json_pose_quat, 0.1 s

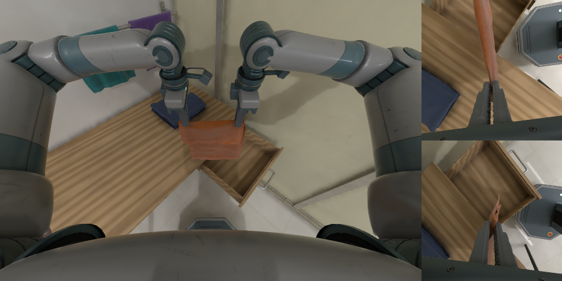R 487 -102 1096, 9 1 -100, -100 1 -9, 10. L 488 92 1096, 8 0 -100, -100 1 -8, 5. Base. Head 0 54. Camera 129 -2 1483, 58 0 -82, 0 -100 0
{"right": {"position": [0.487, -0.102, 1.096], "rotation": [0.033, -0.702, 0.710, -0.028], "gripper": 0.010}, "left": {"position": [0.488, 0.092, 1.096], "rotation": [0.029, -0.704, 0.709, -0.030], "gripper": 0.005}, "base": [0.000, 0.000, 0.000], "head": [0.001, 0.951]}

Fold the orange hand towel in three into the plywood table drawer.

{"right": {"position": [0.487, -0.101, 1.097], "rotation": [0.029, -0.703, 0.710, -0.031], "gripper": 0.000}, "left": {"position": [0.488, 0.093, 1.096], "rotation": [0.029, -0.704, 0.709, -0.031], "gripper": 0.007}, "base": [-0.006, -0.005, -0.071], "head": [0.001, 0.950]}
